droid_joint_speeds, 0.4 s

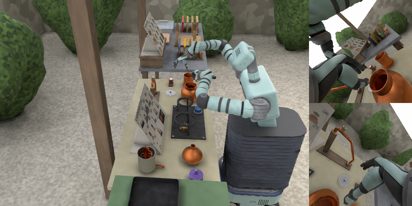R joints 93 94 -52 114 107 -99 90, 563 -338 967, -1 0 -100, 97 -26 -1, 81, tips 13 -10 103, 18 89 104, 3 90 105. L joints 108 12 -70 94 53 -60 76, 456 -286 908, 22 -39 -89, -43 78 -45, 23, tips 13 -22 104, 18 -57 105, 3 -58 105. Torso joints 106. Base. Camera 572 1501 1922, 9 -82 -57, -100 -9 -2

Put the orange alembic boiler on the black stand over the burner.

[0.00, 0.00, 0.00, 0.00, 0.00, 0.00, 0.00, 0.00, 0.000, 0.000, 0.000, 0.000, 0.000, 0.000, 0.000, 0.000, 0.000, -0.02, -0.08, 0.00, -0.12, -0.09, 0.05, -0.01, 0.65, 0.000, 0.010, 0.002, 0.000, -0.007, 0.001, 0.000, -0.003, 0.002, 0.000, 0.000, 0.000, 0.000]
